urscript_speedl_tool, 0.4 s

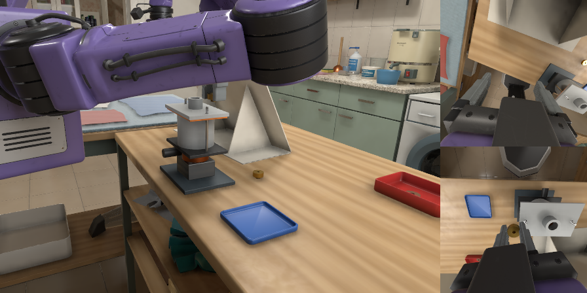R -10 106 678, 0 100 0, -64 0 76, 26. L -170 69 1006, 0 100 0, 68 0 -74, 94. Base. Camera 328, 1 31 95, 100 -2 0

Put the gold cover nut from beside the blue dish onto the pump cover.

speedl(in_tool([-0.066, 0.153, -0.083, 0.00, 0.01, -2.00]), a=5) # right
rq_move(255) # right
speedl(in_tool([0.000, 0.000, 0.000, 0.00, 0.00, 0.00]), a=5) # left
rq_move(0) # left
set_base([0.000, 0.000, 0.000])
